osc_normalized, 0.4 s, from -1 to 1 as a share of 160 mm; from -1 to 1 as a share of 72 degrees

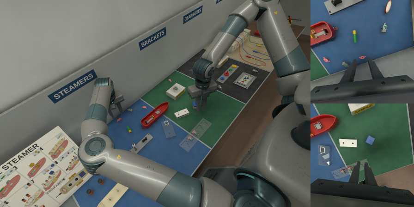R 416 -105 107, -8 1 -100, -49 -87 3, 17. L 774 217 71, 12 -1 -99, 20 98 2, 44. Base. Camera 173 387 786, 51 -40 -76, -70 -70 -11

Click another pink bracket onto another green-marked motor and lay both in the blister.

[0.332, -0.674, -0.006, -0.015, -0.022, -0.275, 0.73, -0.001, -0.004, -0.025, 0.000, 0.000, 0.000, 0.32, 0.000, 0.000, 0.000]
